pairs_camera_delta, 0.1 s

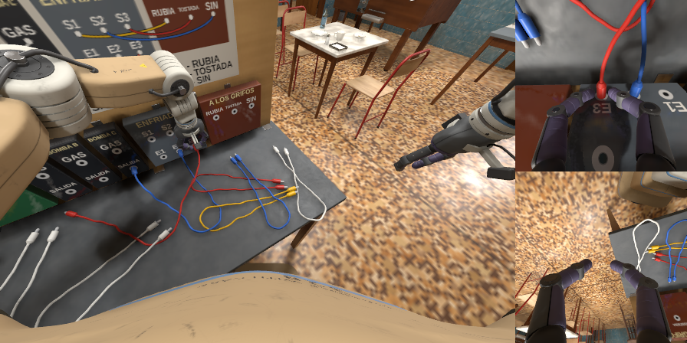R 366 -14 412, -3 41 91, -99 14 -10, 27, tips 0 -22 146, 0 22 146. L -236 -99 651, -17 34 93, -85 43 -31, 19, tips 0 19 145, 0 -17 146. Base. Head 0 54. Camera 567, 0 -58 -81

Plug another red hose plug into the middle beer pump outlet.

R: position x=+0 y=+0 z=+0 grip=+1 thumb thumb_x=+0 thumb_y=+0 thumb_z=+0 index index_x=+0 index_y=+0 index_z=+0 | L: position x=+8 y=+0 z=-23 rotation rx=-0.1 ry=+0.0 rz=+0.0 grip=+7 thumb thumb_x=+0 thumb_y=+3 thumb_z=+0 index index_x=+0 index_y=-4 index_z=+0 | base forward=+0 left=+0 turn_left=+0.0 | head pan=-0.1 tilt=-0.1
